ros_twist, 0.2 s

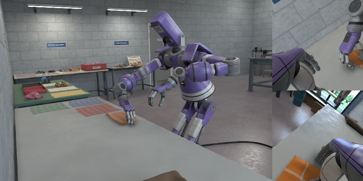R 587 141 815, 0 -1 -100, 3 100 -1, 47, tips 15 15 124, 21 77 125, 4 78 125, -12 78 122. L 499 299 944, 25 -9 -96, -96 9 -26, 47, tips 15 -16 124, 21 -78 126, 4 -78 125, -13 -78 122. Base. Camera 1193 1342 1257, -47 -86 -18, -87 49 -5

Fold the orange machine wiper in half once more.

right_twist: {linear: {x: 0.000, y: -0.003, z: -0.001}, angular: {x: 0.00, y: 0.00, z: 0.00}}
right_gripper: {position: 0.046}
right_thumb: {thumb_x: 0.000, thumb_y: 0.000, thumb_z: 0.000}
right_index: {index_x: 0.000, index_y: 0.000, index_z: 0.000}
right_middle: {middle_x: 0.000, middle_y: 0.000, middle_z: 0.000}
right_ring: {ring_x: 0.000, ring_y: 0.000, ring_z: 0.000}
left_twist: {linear: {x: 0.000, y: 0.000, z: 0.000}, angular: {x: 0.00, y: 0.00, z: 0.00}}
left_gripper: {position: 0.047}
left_thumb: {thumb_x: 0.000, thumb_y: 0.000, thumb_z: 0.000}
left_index: {index_x: 0.000, index_y: 0.000, index_z: 0.000}
left_middle: {middle_x: 0.000, middle_y: 0.000, middle_z: 0.000}
left_ring: {ring_x: 0.000, ring_y: 0.000, ring_z: 0.000}
cmd_vel: {linear: {x: 0.000, y: 0.000}, angular: {z: 0.00}}
